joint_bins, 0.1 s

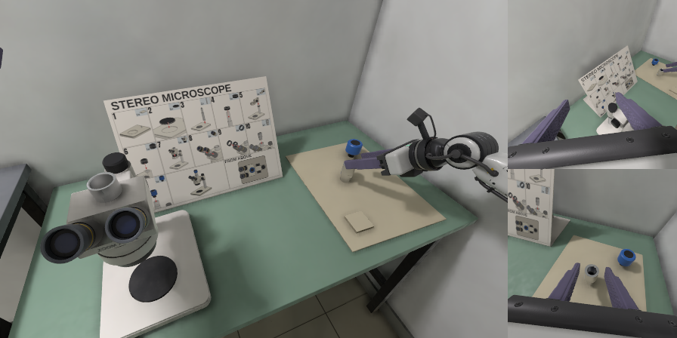R joints 27 63 -27 92 -107 44 -9, 616 -393 814, 72 26 -64, 34 -94 0, 55. L joints 95 66 -46 110 -89 88 21, 504 272 1164, 69 -32 -65, -42 -91 0, 103. Torso joints 268. Base. Camera 153 -15 1245, 74 -13 -66, -18 -98 0

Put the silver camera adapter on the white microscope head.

129 124 125 123 124 127 126 109 128 128 128 128 128 128 128 205 128 128 128 128
